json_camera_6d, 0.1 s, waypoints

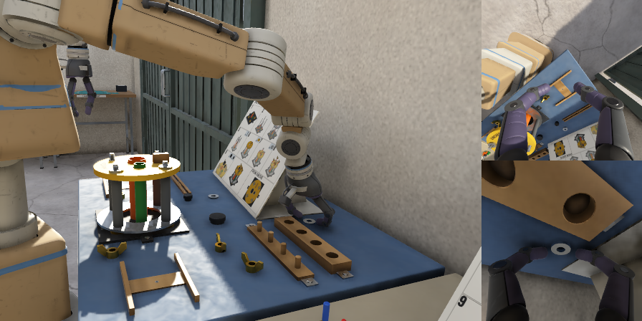R 168 148 939, 24 82 52, -75 -18 64, 40, tips 0 -29 130, 0 28 131. L -466 -145 1128, -3 97 24, 25 -23 94, 38, tips 0 28 146, 0 -27 146. Base. Camera 367, 3 -97 -24
{"right": {"position": [0.168, 0.148, 0.939], "rotation": [-0.618, 0.538, -0.572, -0.749, -0.185, 0.636], "gripper": 0.040, "thumb": [0.000, -0.029, 0.130], "index": [0.000, 0.028, 0.131]}, "left": {"position": [-0.466, -0.145, 1.128], "rotation": [-0.968, -0.092, 0.233, 0.248, -0.226, 0.942], "gripper": 0.038, "thumb": [0.000, 0.028, 0.146], "index": [0.000, -0.027, 0.146]}, "base": [0.000, 0.000, 0.000]}

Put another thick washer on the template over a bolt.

{"right": {"position": [0.167, 0.150, 0.939], "rotation": [-0.612, 0.539, -0.579, -0.754, -0.178, 0.632], "gripper": 0.041, "thumb": [0.000, -0.029, 0.130], "index": [0.000, 0.028, 0.131]}, "left": {"position": [-0.465, -0.145, 1.128], "rotation": [-0.968, -0.091, 0.233, 0.248, -0.226, 0.942], "gripper": 0.039, "thumb": [0.000, 0.028, 0.146], "index": [0.000, -0.027, 0.146]}, "base": [0.000, 0.000, 0.000]}
